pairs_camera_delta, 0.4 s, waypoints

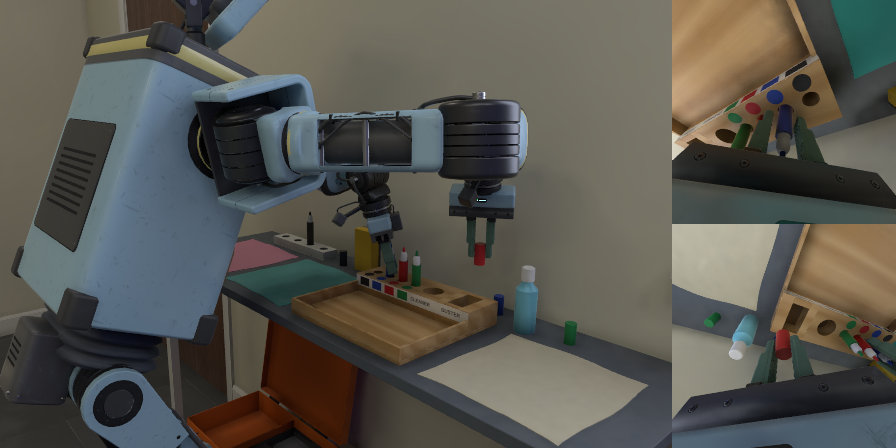R 267 48 1068, 6 92 38, -96 -6 29, 19. L 122 92 1263, 27 94 20, 9 -23 97, 30. Base. Camera 452, 0 -97 -23

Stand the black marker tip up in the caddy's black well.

R: position x=+0 y=+0 z=+0 grip=-10 | L: position x=-9 y=-55 z=-7 rotation rx=+0.0 ry=-0.5 rz=-0.2
